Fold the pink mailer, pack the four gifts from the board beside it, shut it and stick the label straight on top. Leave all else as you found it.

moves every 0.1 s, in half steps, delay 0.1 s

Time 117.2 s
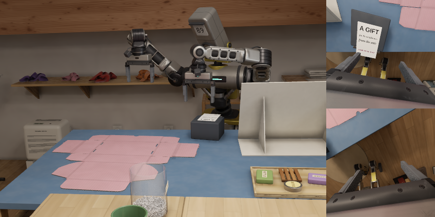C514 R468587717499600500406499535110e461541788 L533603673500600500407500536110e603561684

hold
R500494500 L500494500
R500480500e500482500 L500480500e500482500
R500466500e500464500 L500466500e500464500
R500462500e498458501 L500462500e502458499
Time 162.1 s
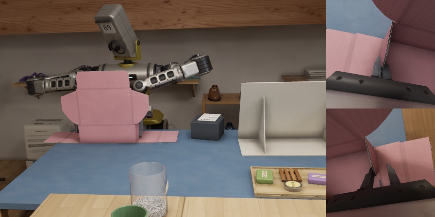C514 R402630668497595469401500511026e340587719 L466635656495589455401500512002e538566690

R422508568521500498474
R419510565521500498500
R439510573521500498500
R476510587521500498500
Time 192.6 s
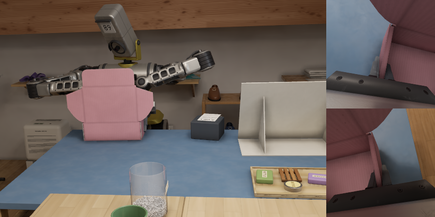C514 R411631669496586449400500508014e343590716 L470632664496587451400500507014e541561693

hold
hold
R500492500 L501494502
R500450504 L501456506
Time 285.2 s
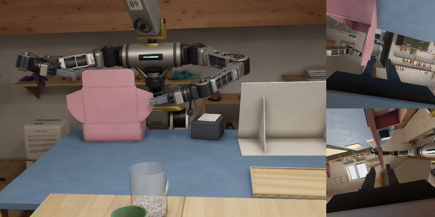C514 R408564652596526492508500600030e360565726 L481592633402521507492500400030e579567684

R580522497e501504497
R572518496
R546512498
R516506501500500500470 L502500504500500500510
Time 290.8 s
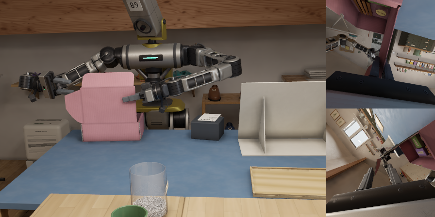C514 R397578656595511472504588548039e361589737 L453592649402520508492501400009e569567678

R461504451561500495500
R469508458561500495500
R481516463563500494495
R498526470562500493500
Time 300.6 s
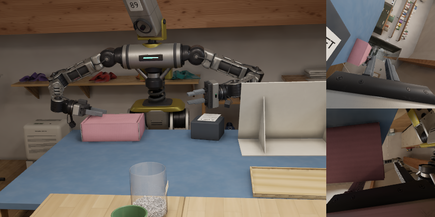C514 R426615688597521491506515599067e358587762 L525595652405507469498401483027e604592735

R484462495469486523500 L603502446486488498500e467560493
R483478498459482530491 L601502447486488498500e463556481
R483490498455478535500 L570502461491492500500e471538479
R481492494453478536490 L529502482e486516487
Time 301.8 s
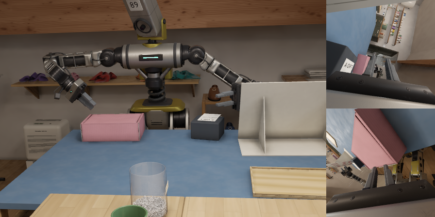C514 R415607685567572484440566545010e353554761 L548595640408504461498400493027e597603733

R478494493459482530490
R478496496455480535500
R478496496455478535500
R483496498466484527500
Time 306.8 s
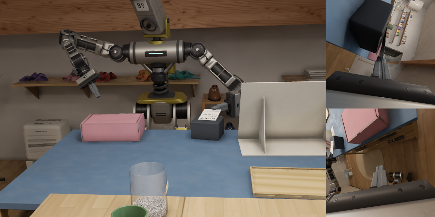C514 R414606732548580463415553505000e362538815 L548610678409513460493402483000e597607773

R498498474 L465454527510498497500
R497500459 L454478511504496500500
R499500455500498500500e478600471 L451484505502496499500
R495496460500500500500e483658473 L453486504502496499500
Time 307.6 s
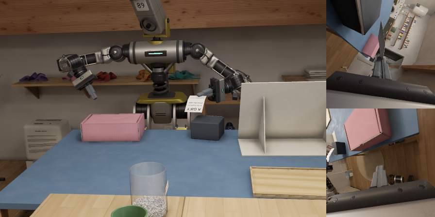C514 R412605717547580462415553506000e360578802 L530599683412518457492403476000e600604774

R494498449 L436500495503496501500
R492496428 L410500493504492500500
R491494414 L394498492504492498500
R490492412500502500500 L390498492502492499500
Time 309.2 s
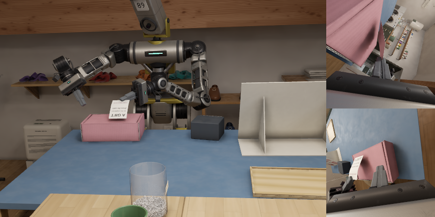C514 R407602674547580462416553507000e378586762 L442600677423524441497406466000e535619748

hold
hold
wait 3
R499500498 L502502499
L501502497500498500500
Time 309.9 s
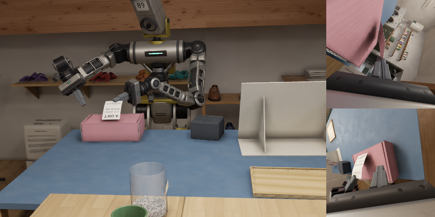C514 R407602674547580462416553507000e378586762 L439600677423524440497406466000e534619748

L501500497
hold
hold
L500514500
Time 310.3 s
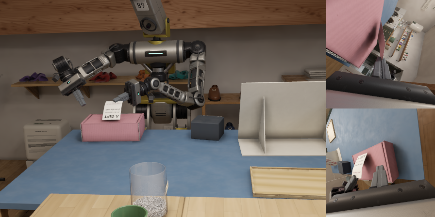C514 R407602674547580462416553507000e378586761 L440600676424524440497406466000e534619748

L501528502
L501534506
R507500496 L501532511
R535502480 L500532513
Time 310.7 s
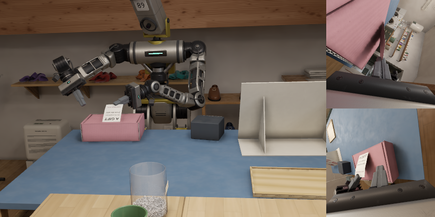C514 R407602674547580462416553507000e378586761 L440606677424524440497406466000e535621751

R564506462 L502532512
R578508455 L502530508
R579508452 L499528507
R578510455 L500518504
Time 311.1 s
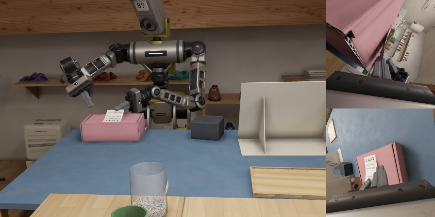C514 R420603666547580462416553507000e387585752 L440612680424524440497406466000e536624754

R577516458
R573534467 L501500502
R563550478
R538548491
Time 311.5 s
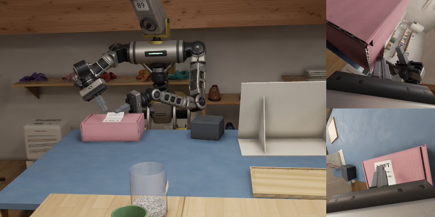C514 R437609657547580462416553507000e397587745 L440614680424524440497406466000e536624755

R512536498e513522502
R500520500 L500496500
L499492498500500500514
L499492498
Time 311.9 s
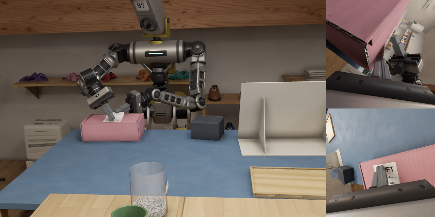C514 R440615657547579461416553507000e398589746 L440613680424524440497406466005e536624754

hold
hold
L506498503
L536486522502502499500
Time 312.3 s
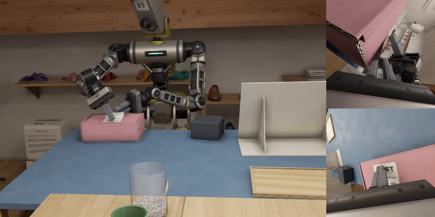C514 R440615657547579461416554507000e398589746 L440612680424524440497406466014e537624754

R498504501 L569474534504506498500
R499492503 L587466520512518496500e597480474
R499480507 L591466498521530493518e608446444
R502480530 L595464482525536492500e600430437
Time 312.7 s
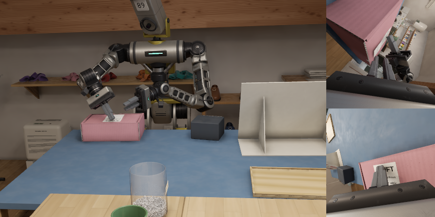C514 R440614657547579462416553507000e398589746 L455607685420529448492408461014e555619749

R504492559 L599462478528536492524e580428447
R504512550 L599460478528538492500e560432455
R502526521 L594460478526536493500
R502524504 L564472485516524496500
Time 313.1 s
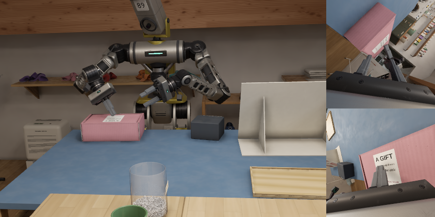C514 R440613666547579461416553507000e392593752 L476599680412542478474418448050e569605740

R499508503
R499492503 L502498499
R499480507 L499500498500502500500
R503478532
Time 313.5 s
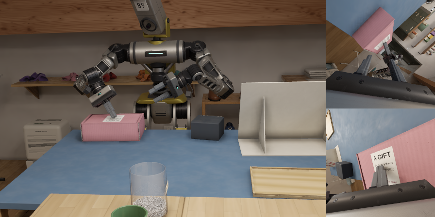C514 R440614666547579462416553507000e392593752 L481597679411544487469421447050e570603738

R505490558
R504512550
R502528521
R502524504
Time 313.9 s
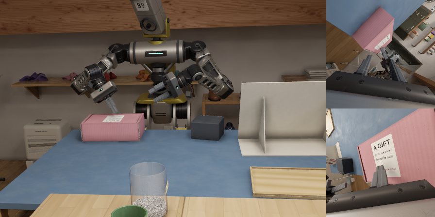C514 R441613676547579461416553507000e387596758 L481597679411543487469421447050e569603738

R498506501
R488470502
R471436506503500501514
R445432511500500500500
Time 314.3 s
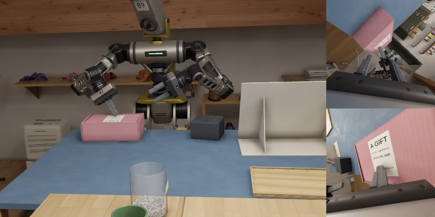C514 R439611676547580461416553507000e385593758 L481597679411543487469421447050e569603738

R422452516500500500526e468480521
R409466516
R407470517500500500518
R405468518
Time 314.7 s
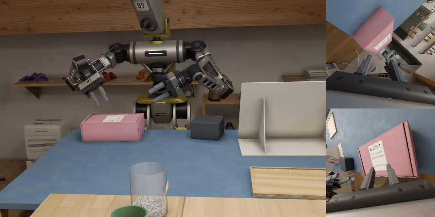C514 R422601679547580462415553507047e378588763 L481597679411543487469421447050e569603738

R410470518
R443480512
hold
R499500498
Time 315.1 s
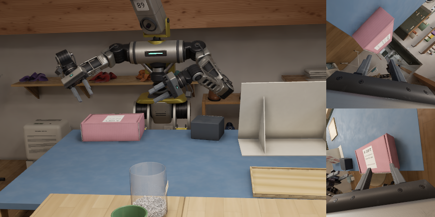C514 R407595683547580462416553507051e373585767 L481597679411544487469421447050e569603738

hold
hold
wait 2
L499498503
hold
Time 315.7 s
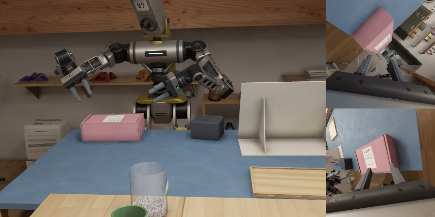C514 R407595682547580462415553507051e374585767 L481597679411543487469421447050e570603738

L500500500
hold
hold
hold
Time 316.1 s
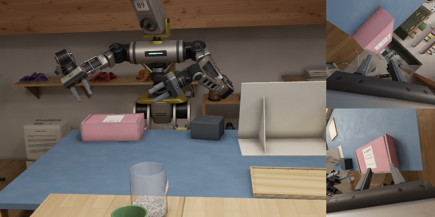C514 R407595682547580462415553507051e374585767 L481597679411544487469421447050e570603738

hold
hold
hold
hold
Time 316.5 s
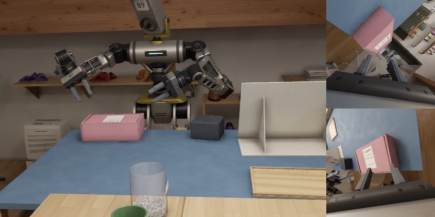C514 R407595682547580462415553507051e374585767 L481597679411544487469421447050e570603738

done
